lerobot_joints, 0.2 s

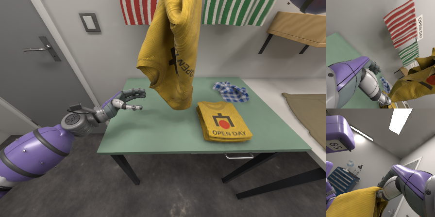R joints -45 147 113 59 163 -78 -57, 524 -45 1291, -14 75 -64, -12 63 77, 0, tips 15 38 125, 22 52 126, 3 52 125, -12 47 122. L joints 50 53 -32 112 137 -17 10, 513 87 960, -1 -100 4, -100 1 0, 78, tips 15 -2 125, 21 -94 126, 4 -95 125, -12 -97 122. Torso joints 350. Base. Head 0 45. Camera 190 0 1232, 71 0 -71, 0 -100 0
{"right_j1.pos": -44.5, "right_j2.pos": 146.8, "right_j3.pos": 112.5, "right_j4.pos": 59.4, "right_j5.pos": 163.4, "right_j6.pos": -77.8, "right_j7.pos": -56.8, "right_grip.pos": 0, "right_thumb_x.pos": 15.4, "right_thumb_y.pos": 38.3, "right_thumb_z.pos": 125.0, "right_index_x.pos": 22.2, "right_index_y.pos": 52.4, "right_index_z.pos": 126.3, "right_middle_x.pos": 2.5, "right_middle_y.pos": 51.6, "right_middle_z.pos": 125.3, "right_ring_x.pos": -12.5, "right_ring_y.pos": 46.7, "right_ring_z.pos": 122.0, "left_j1.pos": 49.9, "left_j2.pos": 53.5, "left_j3.pos": -32.1, "left_j4.pos": 111.9, "left_j5.pos": 136.7, "left_j6.pos": -16.9, "left_j7.pos": 10.0, "left_grip.pos": 81, "left_thumb_x.pos": 15.3, "left_thumb_y.pos": -2.1, "left_thumb_z.pos": 125.4, "left_index_x.pos": 21.0, "left_index_y.pos": -94.1, "left_index_z.pos": 125.7, "left_middle_x.pos": 4.1, "left_middle_y.pos": -95.0, "left_middle_z.pos": 125.3, "left_ring_x.pos": -12.4, "left_ring_y.pos": -96.7, "left_ring_z.pos": 121.6, "t1.pos": 349.9, "forward.pos": 0.0, "left.pos": 0.0, "turn_left.pos": 0.0, "pan.pos": -0.1, "tilt.pos": 44.9}

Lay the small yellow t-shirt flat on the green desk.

{"right_j1.pos": -44.5, "right_j2.pos": 146.8, "right_j3.pos": 112.5, "right_j4.pos": 59.4, "right_j5.pos": 163.4, "right_j6.pos": -77.8, "right_j7.pos": -56.9, "right_grip.pos": 1, "right_thumb_x.pos": 19.7, "right_thumb_y.pos": 75.7, "right_thumb_z.pos": 105.6, "right_index_x.pos": 19.0, "right_index_y.pos": 28.1, "right_index_z.pos": 114.9, "right_middle_x.pos": 4.7, "right_middle_y.pos": 40.4, "right_middle_z.pos": 119.3, "right_ring_x.pos": -12.5, "right_ring_y.pos": 46.6, "right_ring_z.pos": 122.1, "left_j1.pos": 52.9, "left_j2.pos": 49.8, "left_j3.pos": -38.0, "left_j4.pos": 113.4, "left_j5.pos": 133.4, "left_j6.pos": -9.7, "left_j7.pos": 12.0, "left_grip.pos": 86, "left_thumb_x.pos": 15.4, "left_thumb_y.pos": 2.4, "left_thumb_z.pos": 124.8, "left_index_x.pos": 20.9, "left_index_y.pos": -95.5, "left_index_z.pos": 125.4, "left_middle_x.pos": 4.1, "left_middle_y.pos": -96.2, "left_middle_z.pos": 125.3, "left_ring_x.pos": -12.4, "left_ring_y.pos": -96.5, "left_ring_z.pos": 121.6, "t1.pos": 349.9, "forward.pos": -0.1, "left.pos": 0.0, "turn_left.pos": 0.0, "pan.pos": -0.1, "tilt.pos": 44.9}
